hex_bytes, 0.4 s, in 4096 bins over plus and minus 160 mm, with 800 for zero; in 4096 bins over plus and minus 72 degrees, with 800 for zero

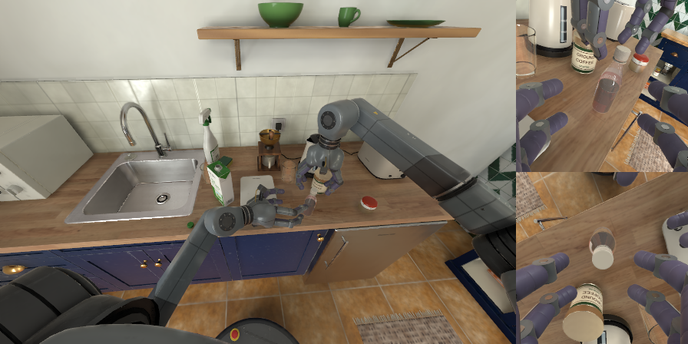R 214 467 445, 0 100 0, -95 0 30, 73, tips 22 -46 176, 22 46 176, -22 41 176, -22 -41 176. L 116 509 390, 82 33 47, 56 -24 -79, 97, tips 22 62 176, 22 -54 176, -22 -52 176, -22 55 176. Camera 610, 0 67 74, 100 0 0

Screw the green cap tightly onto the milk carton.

7F38736D77B57CA6C678B80280E8018007DF80280080080080080080076D6754318E46A14AA91680076B8008008BF71E8008C770880073B725
